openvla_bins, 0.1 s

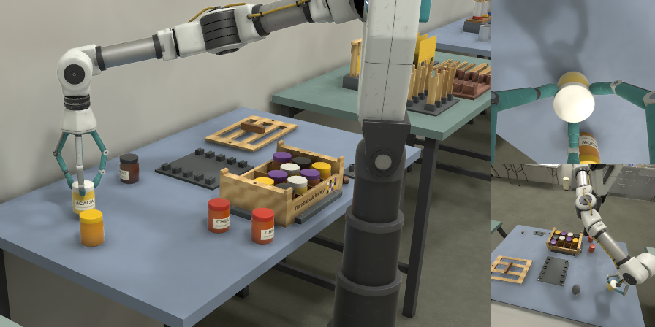R -398 56 1751, -3 93 37, 94 15 -31, 47, tips 0 -28 199, 26 15 199, -27 16 200. Base. Camera 800, 3 -93 -37

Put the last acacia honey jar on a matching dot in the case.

129 115 123 128 128 128 47 128 128 128 128 128 128 128 128 128 128 128 128
